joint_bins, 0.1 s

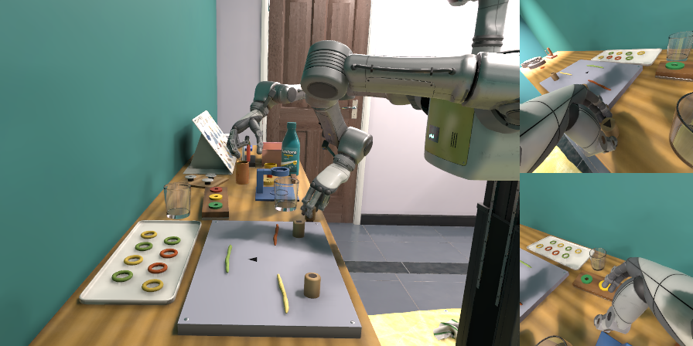R joints 51 80 -52 115 86 -48 51, 622 -288 173, -19 46 -87, 98 13 -14, 53, tips 13 16 134, 26 85 135, 7 85 135, -11 43 71. L joints 102 2 -102 100 -109 94 3, 437 -96 42, 26 -18 -95, -57 -82 0, 35, tips 14 -25 134, 26 -76 135, 7 -76 135, -11 -44 72. Torso joints 738. Camera 618 952 417, -3 -97 -25, -100 2 2

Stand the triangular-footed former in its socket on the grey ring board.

128 128 128 128 128 128 128 131 128 128 128 128 128 128 128 128 128 128 128 128 128 128 128 128 128 128 128 66 128 127 128 128 129 128 128 129 128 128 128 128 128
